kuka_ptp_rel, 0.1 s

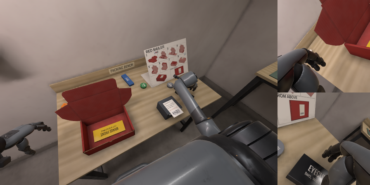R joints -4 29 10 96 -4 -83 67, 452 -569 51, 0 0 -100, 28 -96 0, 90, tips 17 -6 124, 28 100 125, 6 100 125, -17 100 121. L joints -20 50 8 137 53 -69 0, 433 319 152, 0 1 -100, -90 43 0, 82, tips 16 2 123, 28 -95 125, 6 -96 125, -17 -96 121. Torso joints 702. Base. Head -24 50. Camera 121 -31 653, 59 -26 -77, -41 -91 0

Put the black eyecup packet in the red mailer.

R: PTP_REL {A1 -0.12, A2 -0.38, A3 -0.36, A4 -1.05, A5 -0.46, A6 1.19, A7 0.47}
R: GRIP(89.6)
